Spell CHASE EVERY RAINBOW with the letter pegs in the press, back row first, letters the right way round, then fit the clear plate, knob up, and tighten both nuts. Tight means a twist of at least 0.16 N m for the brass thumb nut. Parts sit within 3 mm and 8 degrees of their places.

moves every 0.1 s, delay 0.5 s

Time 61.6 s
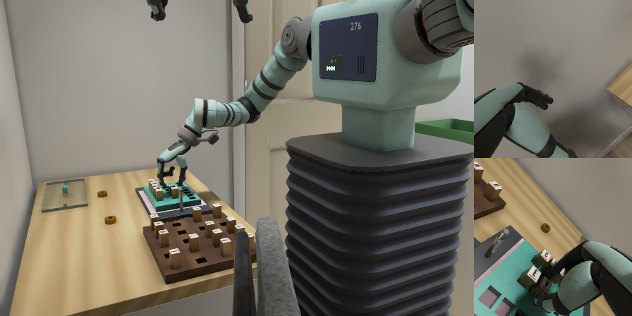C515 R458578480500600500407500463016t512519604i512560605m506536561e510541557 L493489357500600500592500540081t513510603i518411604m503410605e581463337

R510498452
R510498453
R510499453e495500455
R510499452e495497456
R510498453e498495456
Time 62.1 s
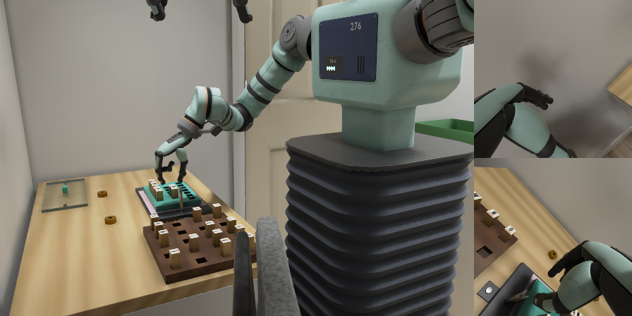C515 R462571459500600500407500463016t512519604i512560605m505536563e503545541 L493489357500600500592500540081t513510603i518411604m503410605e581463337

R510498453e498491457
R510500453e491483460
R510503453e492481460
R508507456e500484461
R508511459e505485463
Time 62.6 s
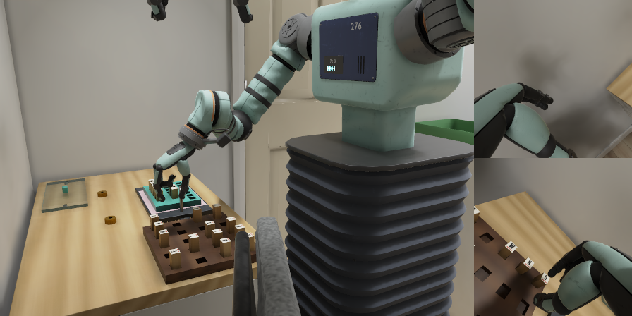C515 R467571432500600501407500463016t512519604i512560605m505536563e501547514 L493489357500600500592500540081t513510603i518411604m503410605e581463337

R507513467
R505511477
R502507488
R500502497
hold
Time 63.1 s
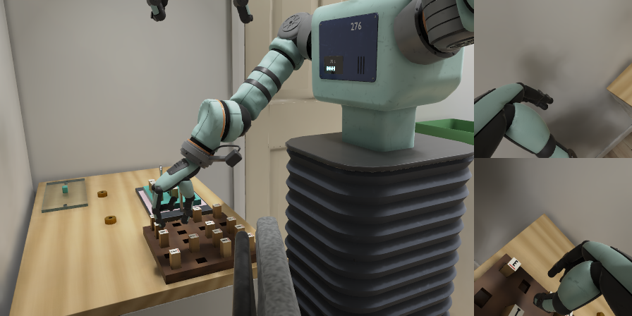C515 R472574405500600501407500463016t512519604i512560605m505536563e499539490 L493489356500600500592500540081t513510603i518411604m503410605e581463337

hold
hold
hold
R501505501t500503500i500497500e496496500
R501511502t500505500i500495500e494494500
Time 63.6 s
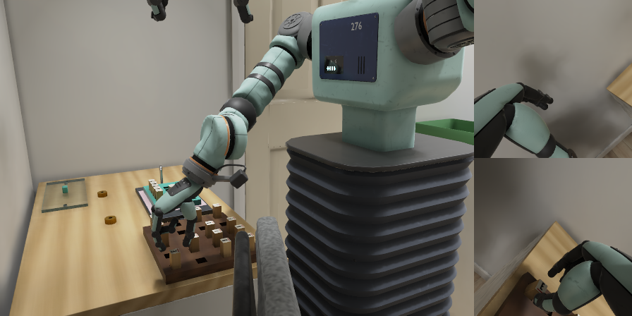C515 R474578396500600500407500463016t512519604i512560605m505536563e502535480 L493489356500600500592500540081t513510603i518411604m503410605e581463337

R500512502t500505500i500495500e496496499
R500510502t500505500i500495500
Rt500504500i500495500
R501499501t500504500i500495500
Rt500504500i501494500
R501497501t500501500i500498500
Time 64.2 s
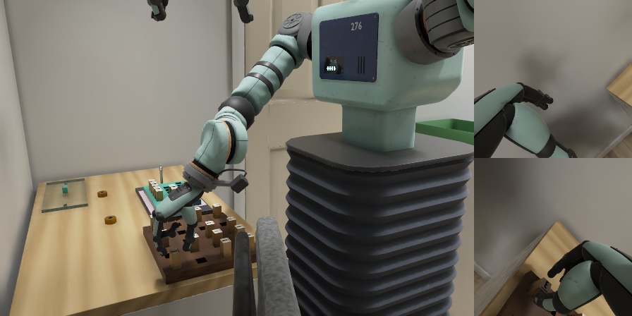C515 R474581396500600500407500463014t513521604i513558605m505536563e501534480 L493489356500600500592500540081t513510603i518411604m503410605e581463337

R500487502t501505498i501494498m500501499
R500475502t501511496i502489496m501500497
R500463504t501514495i502487495
R499456510m500500497
R496466526i502487495m500500497e490503519
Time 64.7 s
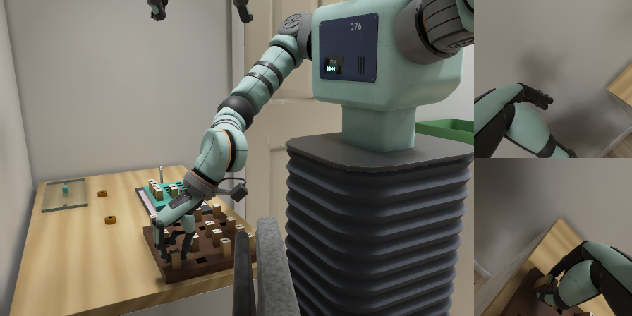C515 R474584396500600500407500463005t513526605i513553606m505536563e501534480 L493489356500600500592500540081t513510603i518411604m503410605e581463337

R493480542e488510534
R491491550m500500497e491514541
R490497553e498517543
R490499553e501516544
R490500553m500500498e500511545
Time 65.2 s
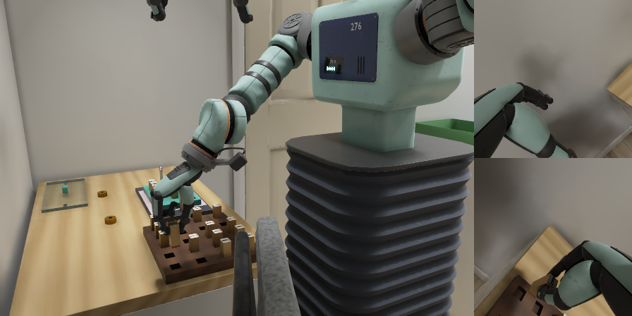C515 R473569398500600499407500463004t513527604i513551605m506536560e498533482 L493489356500600500592500540081t513510603i518411604m503410605e581463337

R490500553e500506547
R490500553e500501548
R490500553t502514496m500500498
R490500553
R490499553
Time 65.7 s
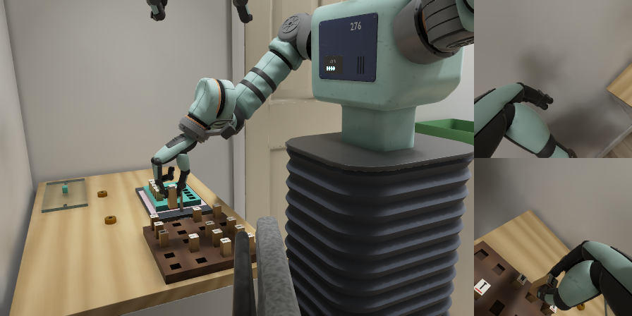C515 R468564424500600499407499463004t513527604i513551605m505537556e495541505 L493489357500600500592500540081t513510603i518411604m503410605e581463337

R490499553
R490500553m500501499
R491502551
R492512543
R494522533
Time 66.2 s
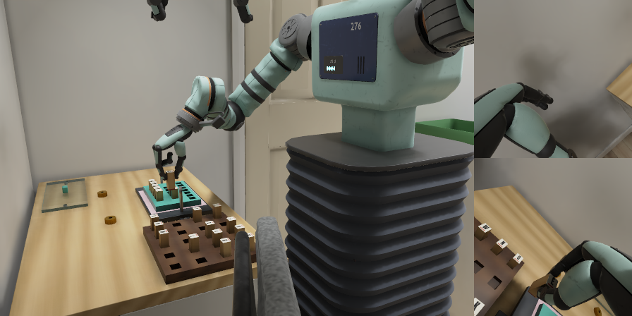C515 R462564453499600499407499463004t513527604i513551605m505537554e496542533 L493489357500600500592500540081t513510603i518411604m503410605e581463337

R497524519
R499520506
R500511500
R501503500
hold
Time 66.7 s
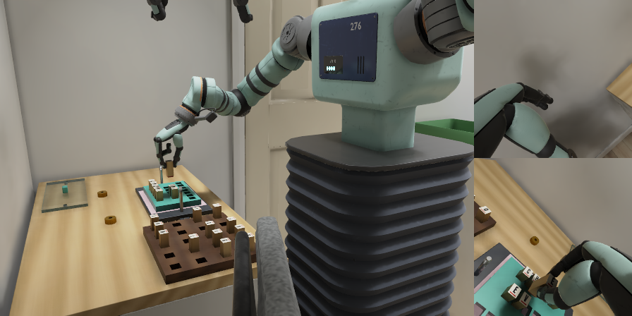C515 R457567480500600499407500463004t513528604i513551605m505538553e504535559 L493489357500600500592500540081t513510603i518411604m503410605e581463337

hold
R501503501
R501507501
R501508501
R501508500
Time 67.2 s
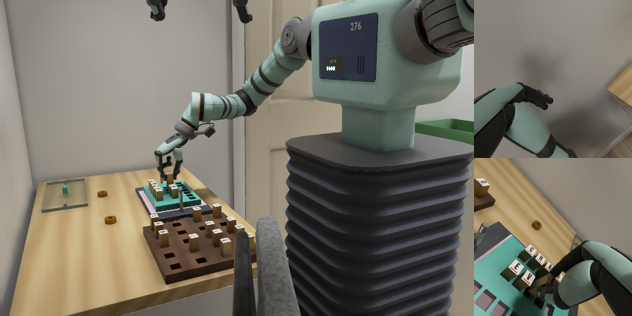C515 R456576485500600500407500463004t513528604i513551605m505538553e508536562 L493489357500600500592500540081t513510603i518411604m503410605e581463337

R501508500
R501508501
R501505501
hold
hold
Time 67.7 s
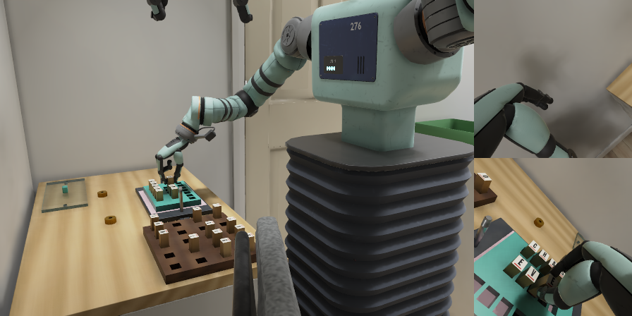C515 R456579485500600500407500463004t513528604i513551605m505538553e509537562 L493489357500600500592500540081t513510603i518411604m503410605e581463337

Rt502510497i501490497
Rt500503499i500497499
Rt500499500i500501500
Rt500499500i500501500
Rt500498500i500501500
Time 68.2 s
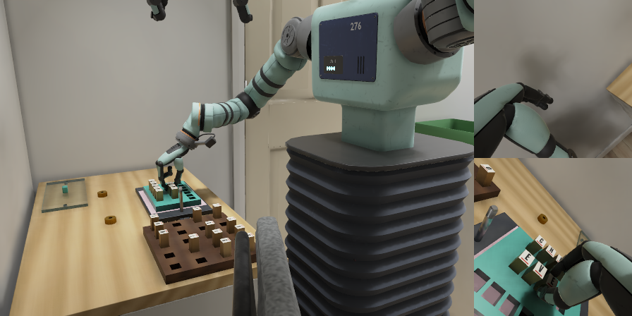C515 R456583485500600500407500463004t513528604i513551605m505538553e510538562 L493489357500600500592500540081t513510603i518411604m503410605e581463337

Rt500497500i500502500
Rt500494500i500506500m500500501
Rt500494500i500507500m500500502
Ri500505500m500499507
Rm500499507
Rm500499506
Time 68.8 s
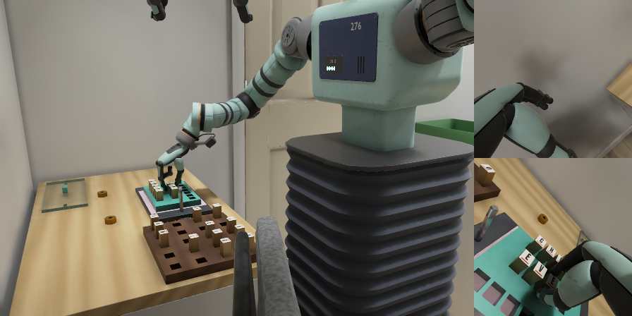C515 R456583485500600500407500463007t513526604i513553605m506538553e510538562 L493489357500600500592500540081t513510603i518411604m503410605e581463337

Rm500500504
R500497500
R500488500
R502477499e491491502
R509472490
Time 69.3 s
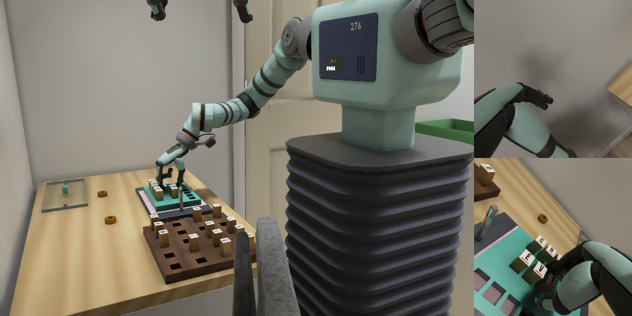C515 R456583485500600500407500463016t513520604i513560605m506537559e510538562 L493489357500600500592500540081t513510603i518411604m503410605e581463337

R516473478
R522483468
R527493461
R529497458
R530498457
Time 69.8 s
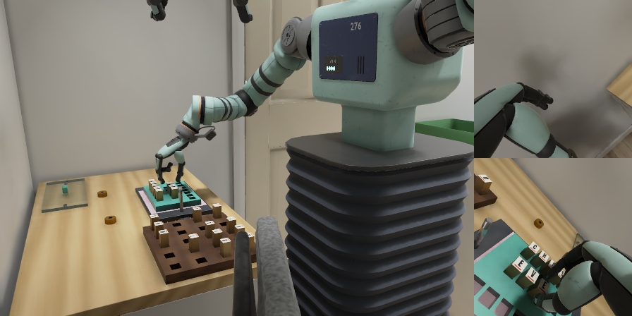C515 R457576484500600500407500463016t513519604i513560605m506537562e508536562 L493489357500600500592500540081t513510603i518411604m503410605e581463337

R530499458e503519456
R530499459e505515456
R530499459
R530498458
R529498458e512508455
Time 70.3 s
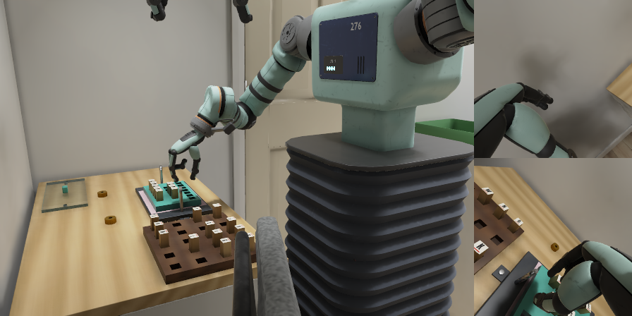C515 R470571464500600500407500463016t513519604i513560605m506537562e506544547 L493489357500600500592500540081t513510603i518411604m503410605e581463337

R529499459e511504457
R529502460e512501460
R529504460e512498462
R528509462e510496466
R525513466e506495472
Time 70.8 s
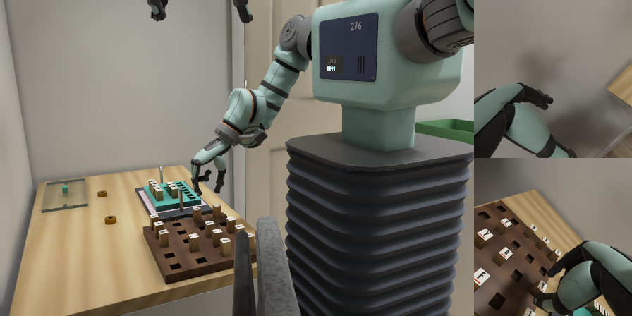C515 R487570440500600500407500463016t513519604i513560605m506537562e511554521 L493489357500600500592500540081t513510603i518411604m503410605e581463337

R518513475e499493480
R512510484e493492487
R505505494e493494494
hold
hold
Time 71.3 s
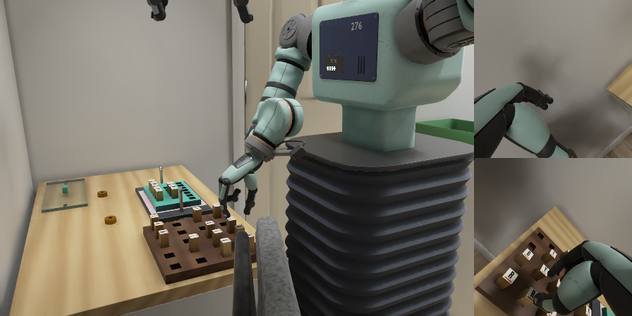C515 R502574417500600501407500463016t513519604i513560605m506537562e518554498 L493489356500600500592500540081t513510603i518411604m503410605e581463337

R501499501
Rt500503500i500497500
R500505501t500505500i500495500
R500511502i500495500
R500511502t500504500i500494500
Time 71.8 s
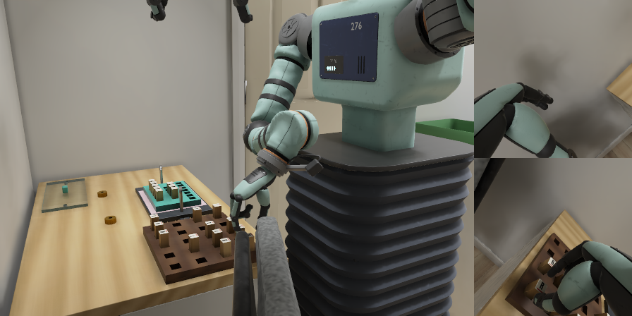C515 R506578411500600500407500463016t513519604i513560605m506537562e517551492 L493489357500600500592500540081t513510603i518411604m503410605e581463337

R500509501t500504500i500494500
R500505501t500504500i500494500
Rt500504500i501494500
Rt500502499i500496499
R501497501t500507498i501491497m500500499
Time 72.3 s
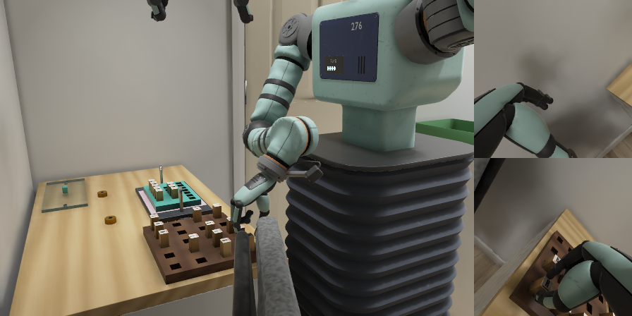C515 R507582411500600500407500463010t513523604i513555606m506537562e516551493 L493489356500600500592500540081t513510603i518411604m503410605e581463337

R501487502t501512496i502487495m500500497
R500474502t501514496i502487495e500498496
R498462505t501515495i502487495m500500497e494495494
R495456510m500500497e491494496
R485466524e486497511
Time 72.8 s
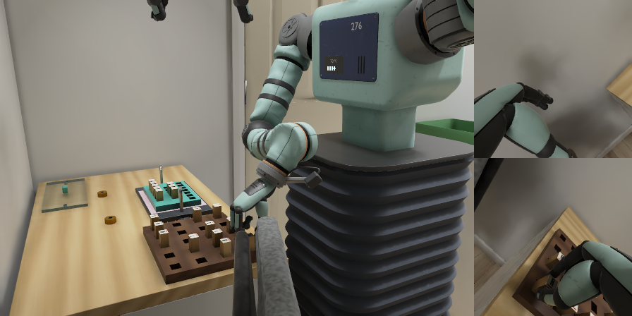C515 R506584411500600500407500463006t513525605i513551606m506537562e516551493 L493489356500600500592500540081t513510603i518411604m503410605e581463337

R475481538t502514496m500500497e483502529
R471492545e483503539
R469497547e485502543
R469499547i502486495m500500498e489500545
R470500546e488496547
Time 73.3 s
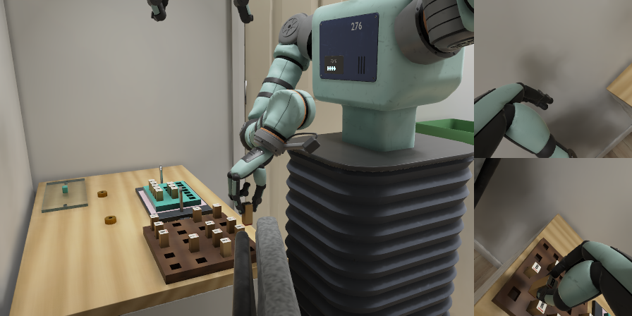C515 R504567414500600499407500463004t513526604i513550605m506537558e514550492 L493489356500600500592500540081t513510603i518411604m503410605e581463337

R471499546e486490549
R471499546m500501498e487485550
R470499546e489481551
R470499546
R470499546
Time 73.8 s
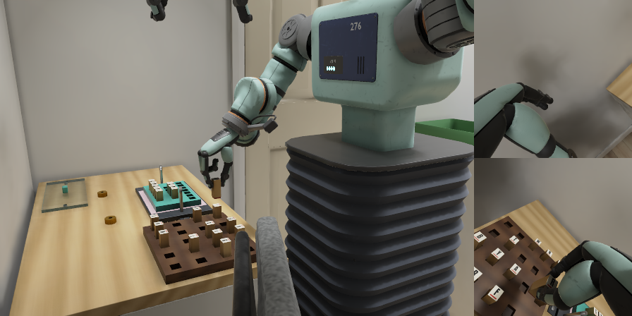C515 R488564438500600499407500463004t513526604i513550605m506537555e506551513 L493489357500600500592500540081t513510603i518411604m503410605e581463337

R470499546
R471499546
R472500544
R476511538
R480522531
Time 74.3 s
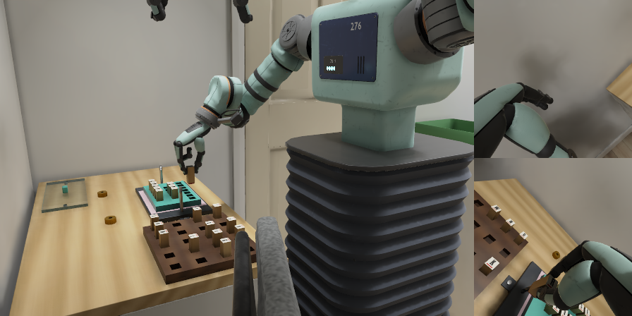C515 R471564464500600500407500463005t513527604i513550606m506538553e500542542 L493489357500600500592500540081t513510603i518411604m503410605e581463337

R489524518
R498521506
R501512501
hold
hold
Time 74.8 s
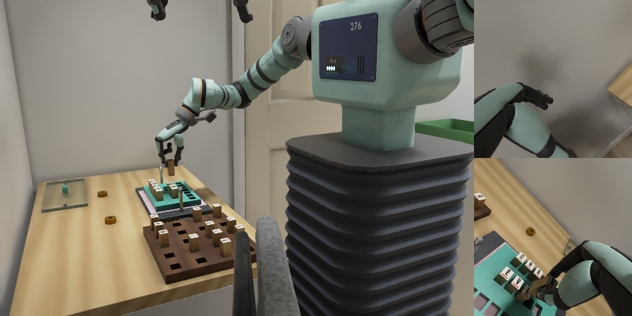C515 R456568487500600500407500463005t513527604i513550606m506538553e504530564 L493489357500600500592500540081t513510603i518411604m503410605e581463337

hold
R501503499
R500507499
R500508500
R501508501
R501508501
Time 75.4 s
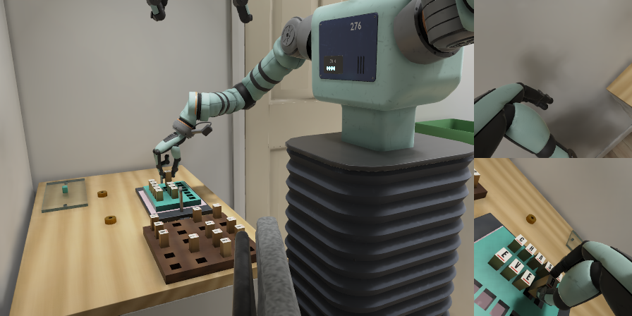C515 R454576490500600500407500463005t513527604i513550606m506538553e507531567 L493489357500600500592500540081t513510603i518411604m503410605e581463337

R501508500
R501505500
hold
hold
Rt501511497i502489497
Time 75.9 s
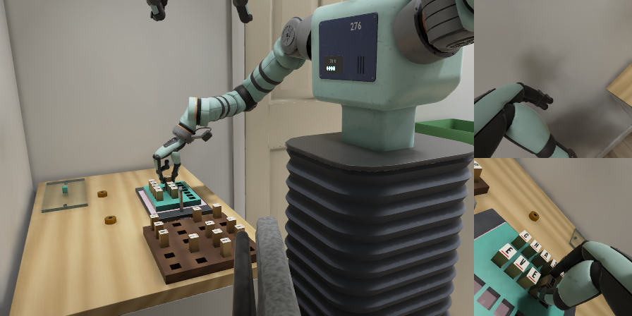C515 R453580490500600500407500463005t513527604i513550606m506538553e508533566 L493489357500600500592500540081t513510603i518411604m503410605e581463337

Rt500504499i500496499
Rt500499500i500501500
Rt500499500
Rt500498500i500502500
Rt500498500i500502500
Rt500494500i499507500m500500501
Rt500493500i500508499m500500502
Rt500496500i500506499m500499506
Rm500498507
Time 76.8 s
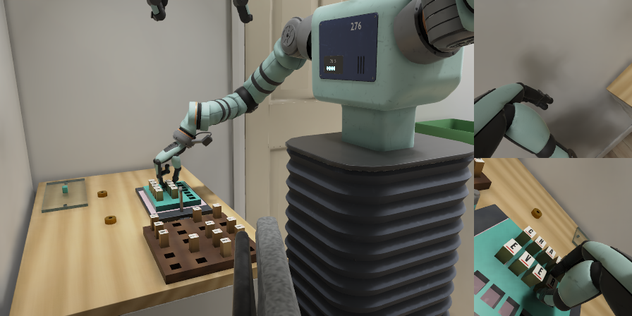C515 R453583490500600500407500463008t513525605i513552606m506538553e509534565 L493489357500600500592500540081t513510603i518411604m503410605e581463337

R501497500m500499506
R501487500m499500504
R502476498m499500503
R508472487
R514474473m500500501
R520484462
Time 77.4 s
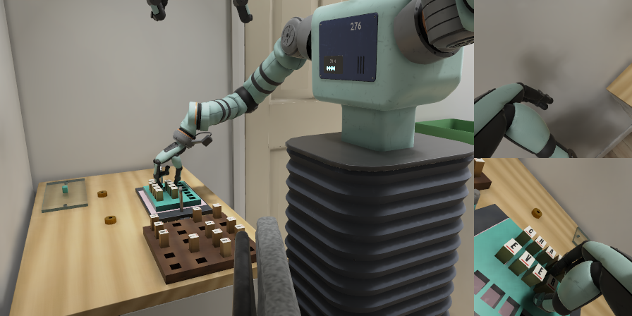C515 R453583490500600500407500463017t513519605i513559605m506537558e509534565 L493489357500600500592500540081t513510603i518411604m503410605e581463337

R524493455e489520462
R525498452
R525499452
R525498453
R526498453
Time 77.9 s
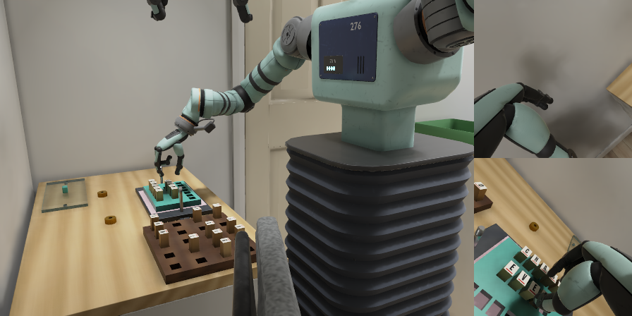C515 R457572484500600500407500463017t513519605i513560605m505536562e505533562 L493489357500600500592500540081t513510603i518411604m503410605e581463337

R526499453e503512451
R525499453e504508452
R524500453e507506452
R525503454e508503454
R524509457e508500460
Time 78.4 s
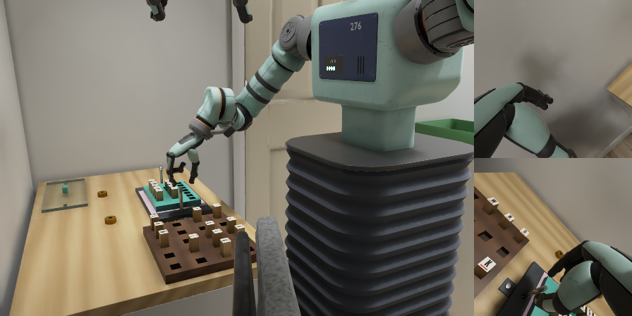C515 R470571457500600500407500463017t513519605i513560605m505536562e503546538 L493489357500600500592500540081t513510603i518411604m503410605e581463337

R522514461e507498465
R516513470
R510510481
R505505492
R502501500
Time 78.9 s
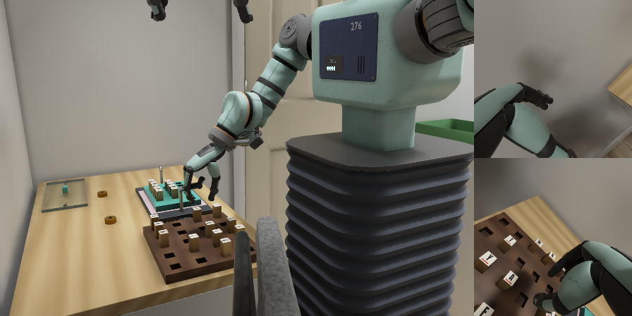C515 R484572430500600500407500463017t513519605i513560605m505536562e506550510 L493489356500600500592500540081t513510603i518411604m503410605e581463337

hold
hold
hold
hold
R500505501t500505500i500497500
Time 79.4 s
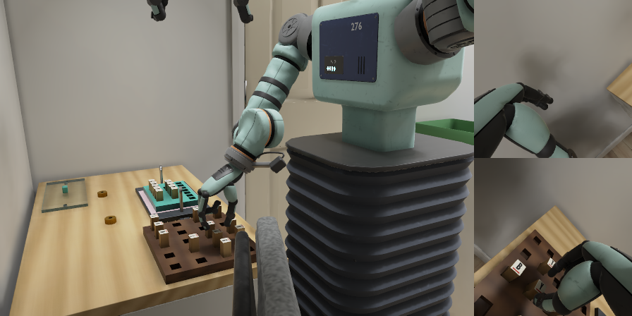C515 R491578415500600500407500463017t513519605i513560605m505536562e509550497 L493489356500600500592500540081t513510603i518411604m503410605e581463337

R500511501
R500512502t500505500i500497500
R500510502t500505500i500496500
Rt500504500
R500500501t500504500i500496500
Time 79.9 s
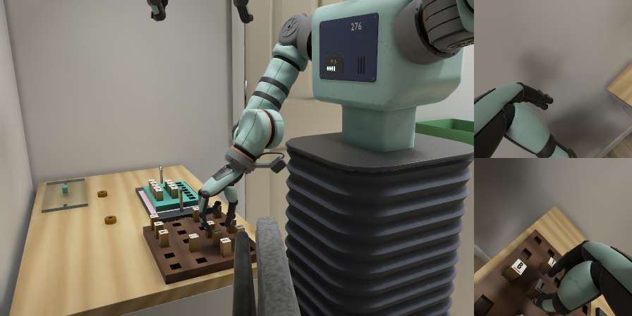C515 R491579415500600500407500463017t513519605i513560605m505536562e509550498 L493489356500600500592500540081t513510603i518411604m503410605e581463337

Rt500504500i500496500
R501497501t500504500i500496500
R501487501t500501500i500499500
R500476502t501506498i501495498m500500499e499497496
R499464504t501511496i502490497m500500497e499497495
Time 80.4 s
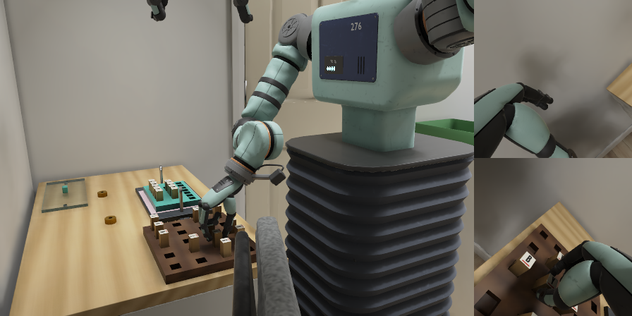C515 R491584415500600500407500463007t513526605i513555605m505536562e509550499 L493489357500600500592500540081t513510603i518411604m503410605e581463337

R497457508t501514495i502488496e502500494
R490466522t501512495m500500497e501503508
R483479537t501512496i501487496m500500497e496505525
R479489545e492504536
R477497548m500500497e491502541
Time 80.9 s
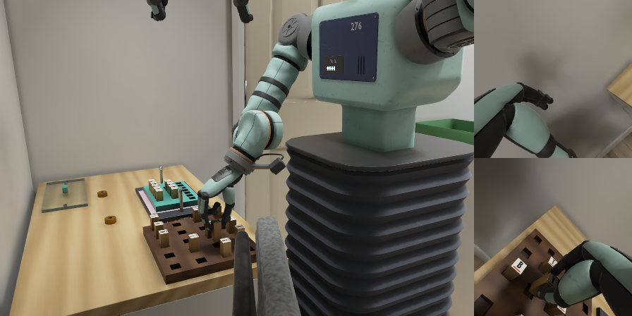C515 R491577416500600500407500463004t513528605i513553605m505536562e509550498 L493489356500600500592500540081t513510603i518411604m503410605e581463337

R476499548e491498545
R477499548e492495546
R477499547i502488496m500500498e493492547
R477499547e494489547
R478499547
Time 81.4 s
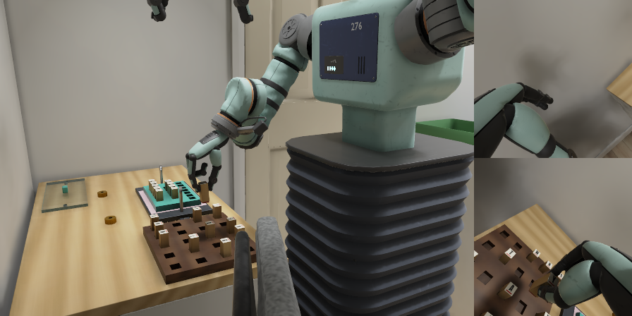C515 R483564432500600499407500463003t513529604i513553605m505536557e508551507 L493489357500600500592500540081t513510603i518411604m503410605e581463337

R478499547m500501498
R477499547
R477499547
R478499547
R478501545
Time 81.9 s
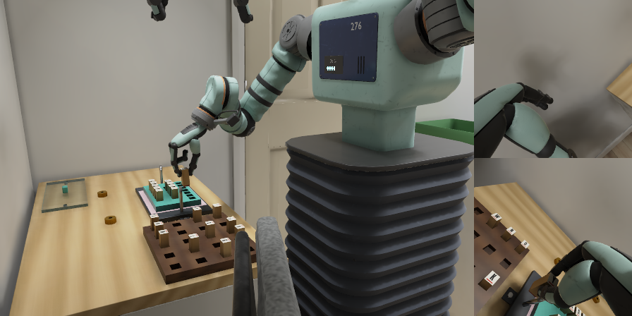C515 R470564458500600499407500463003t513529604i513553605m505537554e504548534 L493489357500600500592500540081t513510603i518411604m503410605e581463337

R482512538
R486523530
R493524517
R499520505
R501511500
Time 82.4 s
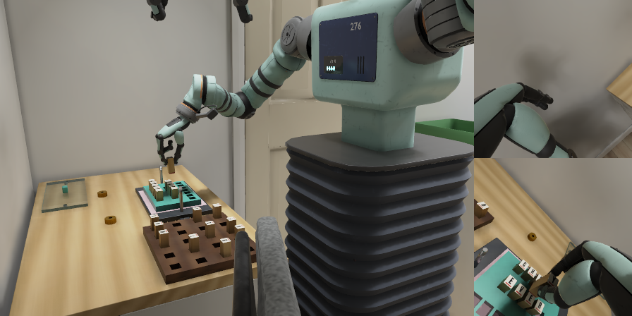C515 R457564485500600500407500463003t513529604i513553605m505537553e507538559 L493489357500600500592500540081t513510603i518411604m503410605e581463337

hold
R501499500
hold
hold
R502503501
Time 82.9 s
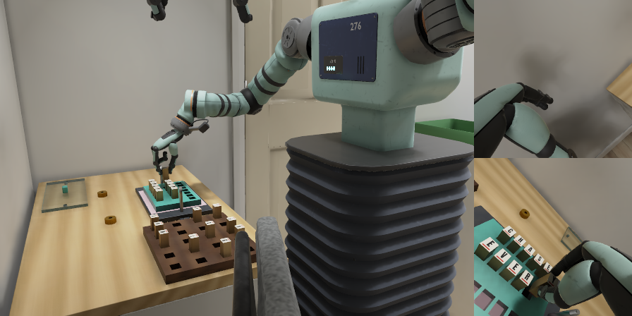C515 R451576495500600500407500463003t513529604i513553605m505537553e513535567 L493489357500600500592500540081t513510603i518411604m503410605e581463337

R503507501
R502508500
R501508500
R501509501
R501509501
R502505500
